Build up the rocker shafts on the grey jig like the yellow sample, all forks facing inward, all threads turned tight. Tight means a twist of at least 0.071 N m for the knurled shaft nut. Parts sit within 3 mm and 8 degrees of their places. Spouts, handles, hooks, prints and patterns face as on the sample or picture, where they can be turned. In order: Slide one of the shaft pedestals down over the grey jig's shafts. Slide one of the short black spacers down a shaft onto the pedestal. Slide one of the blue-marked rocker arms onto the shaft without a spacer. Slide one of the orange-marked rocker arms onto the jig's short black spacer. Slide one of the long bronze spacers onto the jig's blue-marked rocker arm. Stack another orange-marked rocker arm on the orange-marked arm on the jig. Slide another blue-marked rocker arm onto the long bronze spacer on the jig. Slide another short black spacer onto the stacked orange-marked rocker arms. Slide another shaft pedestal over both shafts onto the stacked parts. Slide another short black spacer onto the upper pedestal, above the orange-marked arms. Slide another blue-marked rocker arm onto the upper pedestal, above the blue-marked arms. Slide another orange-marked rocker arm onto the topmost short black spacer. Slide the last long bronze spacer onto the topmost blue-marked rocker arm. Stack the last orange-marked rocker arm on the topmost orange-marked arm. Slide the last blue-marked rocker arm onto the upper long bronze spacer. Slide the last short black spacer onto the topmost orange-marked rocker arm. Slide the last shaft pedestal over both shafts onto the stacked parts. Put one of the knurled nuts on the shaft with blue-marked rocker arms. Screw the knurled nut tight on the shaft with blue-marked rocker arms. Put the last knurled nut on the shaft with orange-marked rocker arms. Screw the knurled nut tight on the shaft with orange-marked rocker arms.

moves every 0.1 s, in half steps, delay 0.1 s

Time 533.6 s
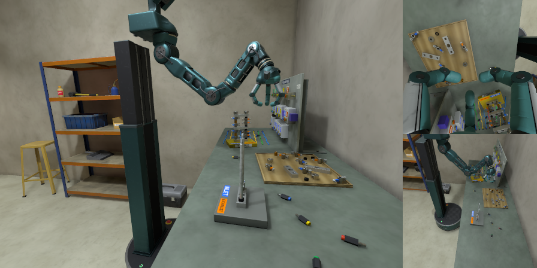C513 R574519454498600500439499579038t500473637i524514637m476514636e521507488

R498500498 B500500509
B503500503
B515500499
R502500498 B529500499
B537500499
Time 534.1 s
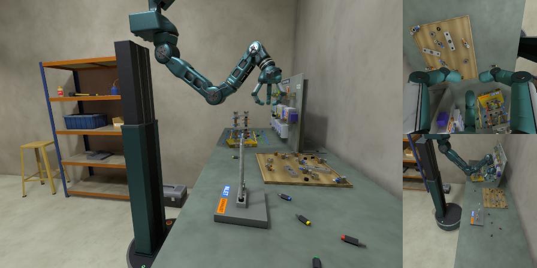C513 R577518456498600500437499578038t500473637i524514637m476514636e524507489

B534500500
B520500500
hold
hold
hold
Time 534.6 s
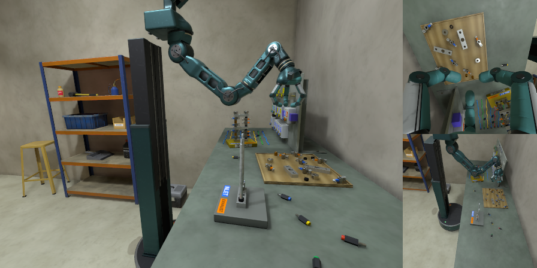C513 R593520452497600500437498578038t500473637i524514637m476514636e537506486

hold
hold
hold
hold
hold
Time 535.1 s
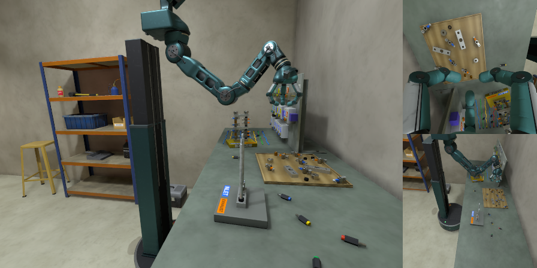C513 R591520453497600500437498578038t500473637i524514637m476514636e536507486

hold
hold
R502506500
R506518499e500514500
R504530499e502530500
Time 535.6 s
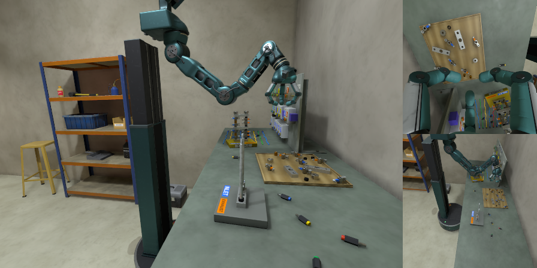C513 R590520453498600500437499578038t500473637i524514637m476514636e536507486

R500540500e500542500
R496548499e498546502
R498550500e496546501
R500544500e498542502
R502540500e500540500
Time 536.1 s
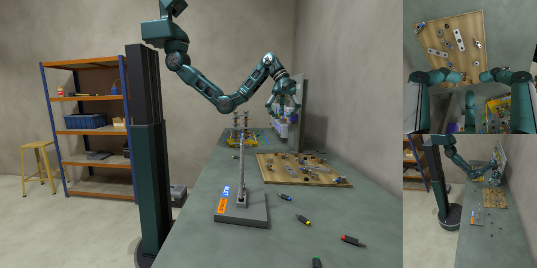C513 R590532453498600500437499578038t500473637i524514637m476514636e536517486

R500542500e500542500
R500542502e500542500
R498540502e500540500
R500538500e500540500
R500540500e500540500
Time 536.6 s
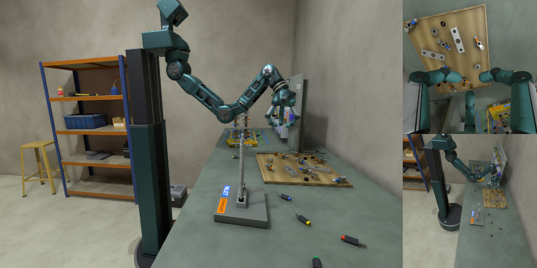C513 R590543453498600500437498578038t500473637i524514637m476514636e536529487

R500538500e500538500
R500530500e504534499
R500516500e507522497
hold
hold
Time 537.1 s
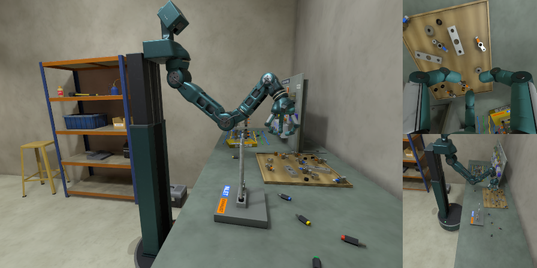C513 R590551453497600500437498578038t500473637i524514637m476514636e537538486

hold
hold
R504502503500498500500
R523506517500492500500
R545510533500484498500
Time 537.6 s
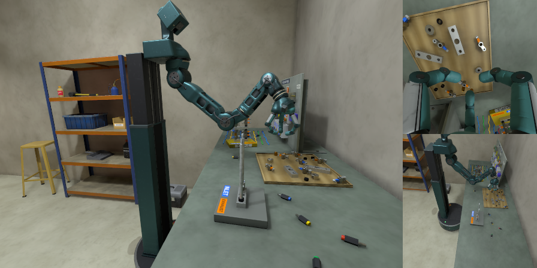C513 R591551453498600500436498577038t500473637i524514637m476514636e537538486

R566516551502476498500
R580522562502472498500
R585526567501470496500
R585532567501470496500
R579540565501472496500
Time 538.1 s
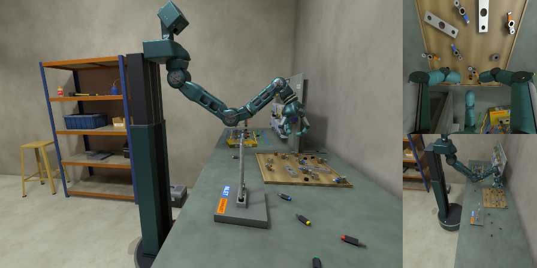C513 R611556469499600501419498559038t500473637i524514637m476514636e543534493

R573550566501476496500
R560566562498482498500
R545578555498486498500
R525578531
R508568510
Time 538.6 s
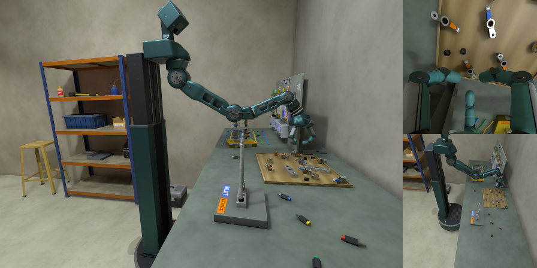C513 R627573485499600500410499544038t500473637i524514637m476514636e548530501

R500540498
R498514498
hold
hold
hold
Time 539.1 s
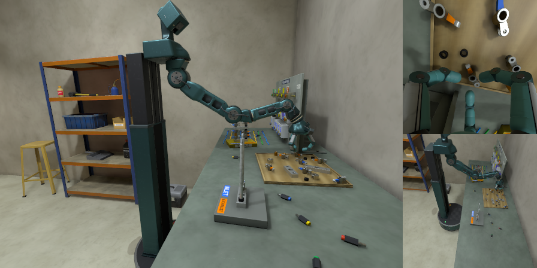C513 R627580485500600500410500544038t500473637i524514637m476514636e546532502

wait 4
R498500500
hold
hold
hold
R498506502
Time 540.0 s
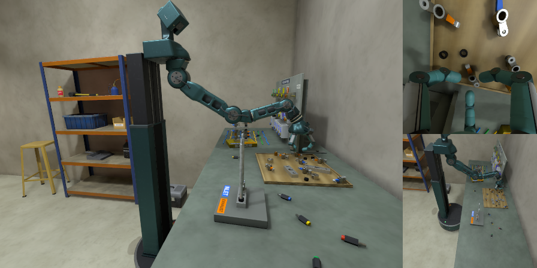C513 R627580485500600500410500544038t500473637i524514637m476514636e546532502

R495512503498500502500
R495520503
R498524502
R500524500
R500518500
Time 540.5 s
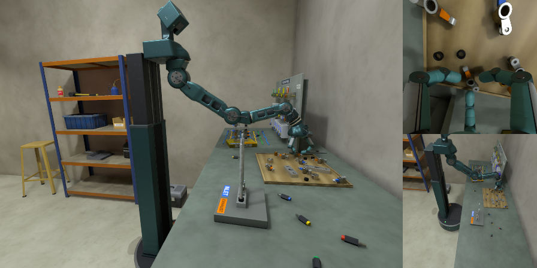C513 R626585485499600499410500544038t500473637i524514637m476514636e545533503

R500510500
hold
hold
Rt500503500i497498500m502499500
Rt500508500i492496500m507496500
Rt500511500i489494500m510494500
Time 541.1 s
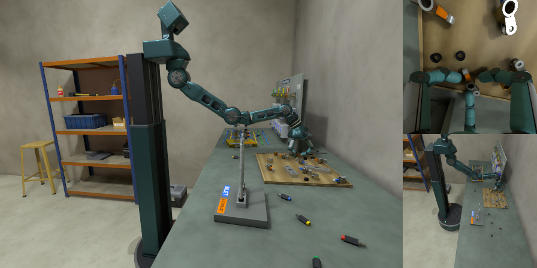C513 R626586485500600499410500544035t500475637i522513637m477513636e545533503

Rt500505500i496497500m505497500
Rt500500499i497498498m502499498
Rm501500498
Rt500501499i497498498m503498499
hold
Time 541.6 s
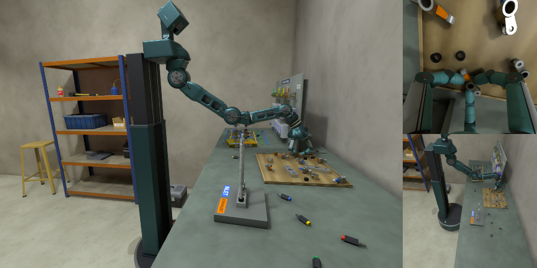C513 R626587485500600499410500544021t500481636i515509636m484509635e545533503

hold
Ri497498499m502499499
hold
hold
Ri497498498
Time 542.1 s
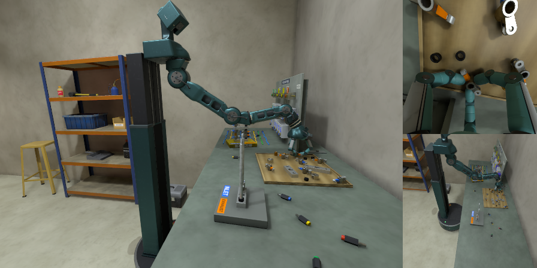C513 R626586485500600499410500544019t500482636i515509637m485509636e545533503

hold
R500498500
R500492500
R500480500
R497446495
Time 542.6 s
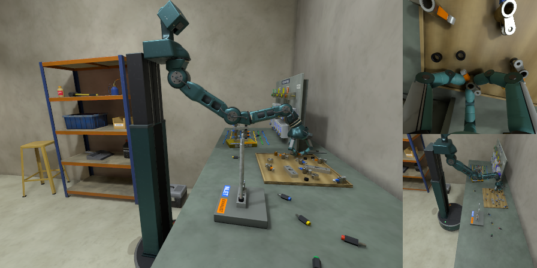C513 R626585485500600499410500544019t500482636i515509636m485509636e545533503

R494412491500500498500
R491398482497500495500
R490396476495500495500
R497396473495502495500
R504394476495504495500
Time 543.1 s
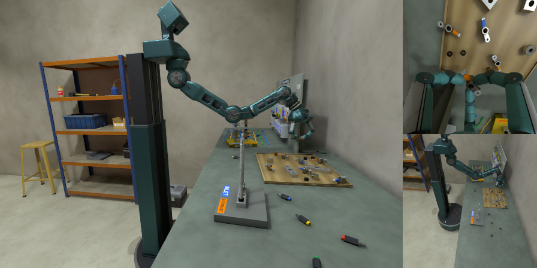C513 R624561481504600497410505544019t500482636i515509636m485509636e546531501

R510396479497504495500
R511394482499504494500
R511396484501504494500
R509398485503504496500m502499498
R506412489504506499500
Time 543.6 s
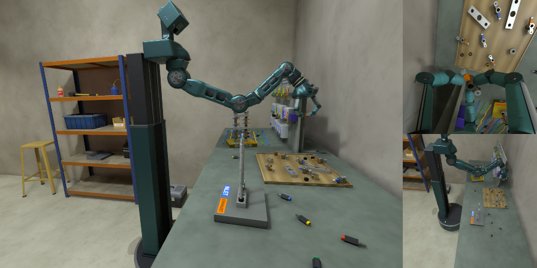C513 R627533476509599495412510547019t500482636i515509636m485509636e554518498

R503432494504506501500
R500464498
Rm502500499
R500500500
hold
B499500500
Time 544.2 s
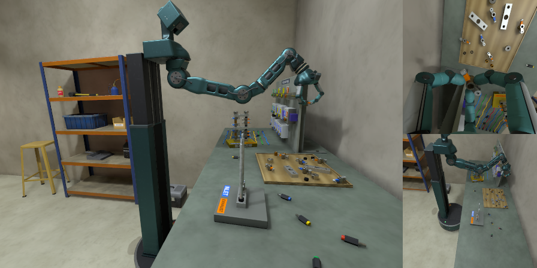C513 R628521474509600497414509550019t500482636i515509636m485509635e557506496

B490500500
B476500500
R493496503500500498500m501500500 B464500500
Rm501500500 B462500500
B471500500
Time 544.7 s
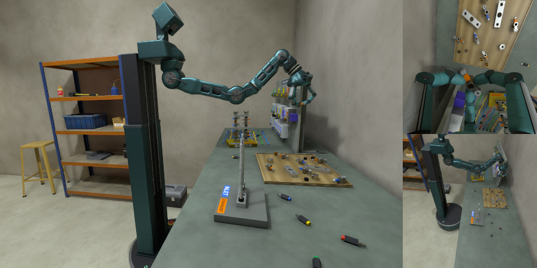C513 R618521477509600498414509550019t500482636i515509636m485509636e549506498

Ri497498498m502500499 B487500499
Rm502500499 B499500493
Rm502500499 B502500483
Rm502500499 B501500470
R490492498m502500499 B500500459
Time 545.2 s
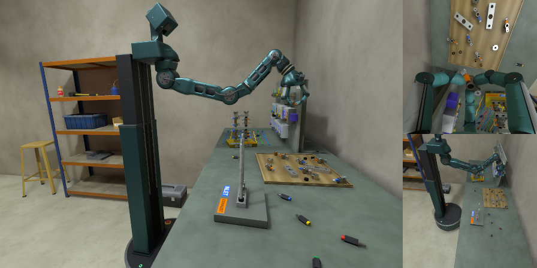C513 R612522473508600497416509553019t500482636i515509636m485509636e541507497

R484488497 B500500449
B500500441
Rm502500500 B500500434
R507506497m502500500 B500500429
Ri497498498m502500500 B500500425
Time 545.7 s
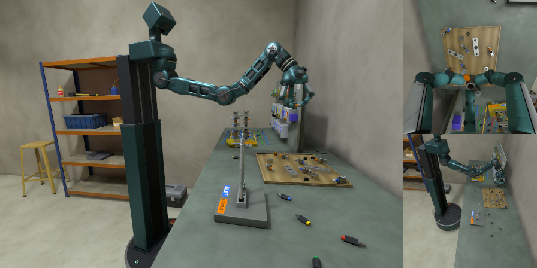C513 R596521437508600495429509570019t500482636i515509636m485509636e534507478

R494496499i497498498m502500499 B500500423
Ri497498498m502500499 B500500422
Ri497498498m502500499 B500500423
Rm502500499 B500500427
Rm502500499 B500500433
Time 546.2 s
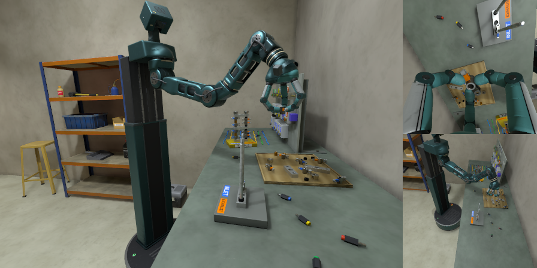C513 R561521393506600493454509588019t500482636i515509636m485509636e513507449

Rm502500499 B500500440
R500498502m502500499 B500500447
Rm502500499 B500500457
R502500502m502500499 B500500468
R504500503m502500499 B500500479
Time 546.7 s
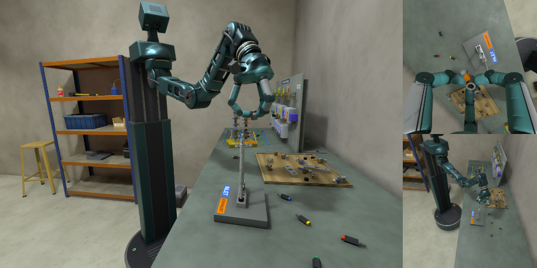C513 R537521374505600492470509595019t500482636i515509636m485509636e501506438

R504500503m502500499 B500500490
R504498503m502500499
Rm502500499
Rm502500499
R500500500m502500499
